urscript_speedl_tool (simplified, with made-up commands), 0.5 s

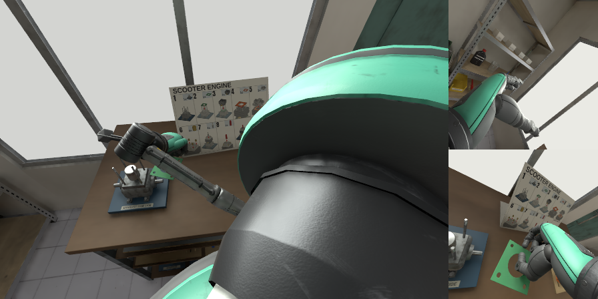R -163 454 372, 0 100 4, 27 -4 96, 4, tips 18 32 106, 19 57 107, 7 44 68, -10 41 60, -22 40 54. L -551 125 -159, -6 10 99, 99 14 5, 96, tips 15 12 123, 21 -106 124, 4 -106 125, -13 -107 122, -28 -104 102. Base. Head -54 48. Camera 644, 0 74 67, 100 0 0

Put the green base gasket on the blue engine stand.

right: speedl(in_tool([0.224, 0.034, -0.051, -0.01, 0.03, -0.52]), a=5)
right: rq_move(250)
right: set_thumb([0.000, 0.000, 0.000])
right: set_index([0.000, 0.000, 0.000])
right: set_middle([0.000, 0.000, 0.000])
right: set_ring([0.000, 0.000, 0.000])
right: set_little([0.000, 0.000, 0.000])
left: speedl(in_tool([0.000, 0.000, 0.000, 0.00, 0.00, 0.00]), a=5)
left: rq_move(0)
left: set_thumb([0.000, 0.000, 0.000])
left: set_index([0.000, 0.000, 0.000])
left: set_middle([0.000, 0.000, 0.000])
left: set_ring([0.000, 0.000, 0.000])
left: set_little([0.000, 0.000, 0.000])
set_base([0.000, 0.000, 0.000])
set_head([0.00, 0.00])
